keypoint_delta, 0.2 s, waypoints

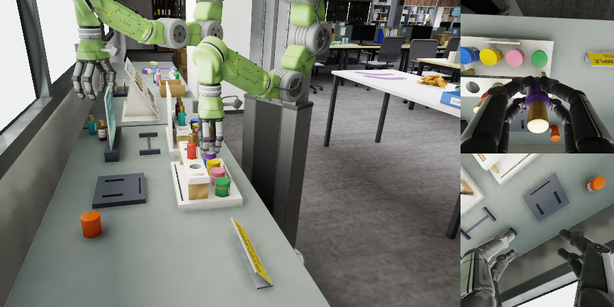R -388 236 992, 0 100 0, -30 0 -95, 72, tips 18 -44 146, 18 44 146, -18 44 146, -18 -44 146. L -48 361 886, 0 100 -1, 26 -1 -97, 6, tips 19 11 147, 18 -12 146, -18 -14 146, -18 14 146. Base. Camera 536, 1 39 92, 100 -3 0

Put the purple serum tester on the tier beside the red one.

R500500500501500504498500495t500500500i500500500m500500500r500500500 L498485556507500513495500493t500493497i500510496m500510497r500491497 B500500500
